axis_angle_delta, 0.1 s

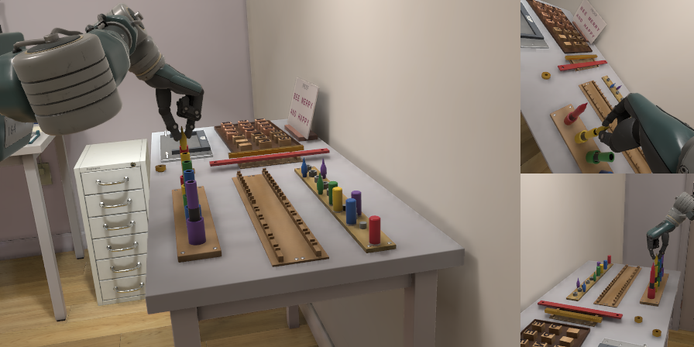R 411 16 959, 0 0 -100, 84 55 0, 1, tips 15 36 124, 16 57 125, 6 45 63, -10 42 56, -22 42 51. Base. Camera 526 -985 1177, 3 95 -30, 100 -5 -7

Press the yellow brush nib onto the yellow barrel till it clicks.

position: 0.0 0.0 -0.1; gripper: 0.0; thumb: 0.1 1.0 -0.3; index: 0.1 -1.0 -0.3; middle: 0.0 0.0 0.0; ring: 0.0 0.0 0.0; little: 0.0 0.0 0.0
base: 0.0 0.0 0.0
